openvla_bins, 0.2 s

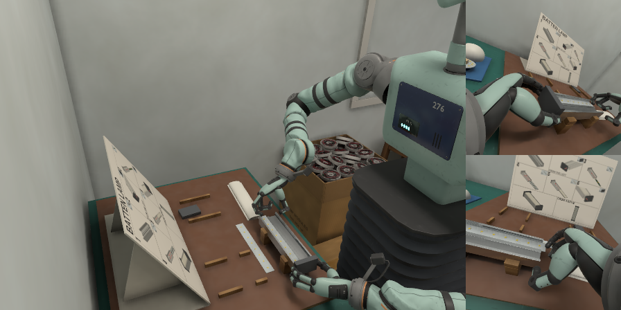R 109 173 1032, 7 100 0, -99 7 -12, 29, tips 13 11 90, 13 68 92, 5 37 62. L 175 266 861, -37 -23 90, 93 -17 33, 54, tips 13 -6 105, 17 -73 105, 4 -73 105. Base. Camera 1532, 0 -87 -49

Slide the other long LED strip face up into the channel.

130 130 124 128 128 128 93 128 128 128 128 128 128 128 128 128 128 128 128 128 128 128 122 128 128 128 128 128 128 128 128 128 128 128 128
